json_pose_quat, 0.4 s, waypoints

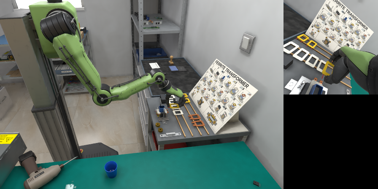R 587 -216 927, 2 -2 -100, 99 -15 2, 48, tips 15 15 124, 24 77 125, 6 77 126, -10 37 63. Base. Camera 226 -961 1519, 19 82 -54, 97 -23 -1
{"arm": {"position": [0.587, -0.216, 0.927], "rotation": [0.014, 0.759, 0.651, -0.001], "gripper": 0.048, "thumb": [0.015, 0.015, 0.124], "index": [0.024, 0.077, 0.125], "middle": [0.006, 0.077, 0.126], "ring": [-0.010, 0.037, 0.063]}, "base": [0.000, 0.000, 0.000]}

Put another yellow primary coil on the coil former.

{"arm": {"position": [0.547, -0.205, 0.945], "rotation": [0.014, 0.752, 0.659, 0.000], "gripper": 0.033, "thumb": [0.016, 0.026, 0.123], "index": [0.023, 0.072, 0.125], "middle": [0.006, 0.071, 0.124]}}
